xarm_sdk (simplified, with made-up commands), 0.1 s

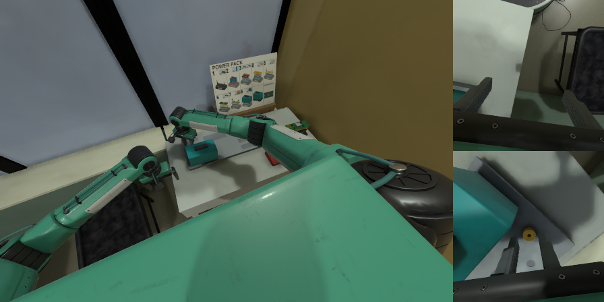R 668 -41 802, 0 0 -100, 66 75 0, 31. L 473 124 845, 0 0 -100, 0 100 0, 110. Base. Camera 121 -28 1494, 50 -23 -83, -41 -91 0
right.set_servo_cartesian([667.8, -40.8, 802.3, 179.9, 0.1, 138.8])
right.set_gripper_position(237)
left.set_servo_cartesian([472.9, 123.6, 845.0, 180.0, -0.1, -180.0])
left.set_gripper_position(850)
base.move(0.0, 0.0, 0.0)

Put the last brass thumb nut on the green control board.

right.set_servo_cartesian([668.8, -40.3, 789.2, 179.9, 0.1, 138.8])
base.move(0.0, -0.1, 0.0)
